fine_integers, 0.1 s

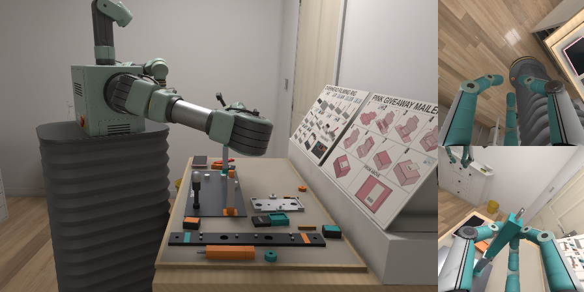R 463 -77 248, 45 87 -22, 89 -46 0, 14, tips 0 -23 146, 5 10 142, -5 10 141. L 354 359 202, 0 0 -100, 72 -69 0, 32, tips 0 24 147, 21 -12 146, -21 -12 147. Base. Camera -219 -1090 455, 52 82 -25, 85 -53 1
46295,-7734,24759,-17485,-10600,-14068,1404,0,-2266,14579,483,1001,14159,-520,1000,14102,35388,35908,20191,28862,12383,49,3241,0,2411,14656,2077,-1176,14626,-2135,-1226,14695,0,0,0

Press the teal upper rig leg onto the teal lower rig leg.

46345,-7742,24036,-17511,-10599,-14059,2438,0,1258,12412,-2168,-1235,11368,1991,-1232,11441,35404,35917,20185,28851,12379,31,3256,0,2410,14661,2064,-1191,14631,-2122,-1227,14700,4,2,2
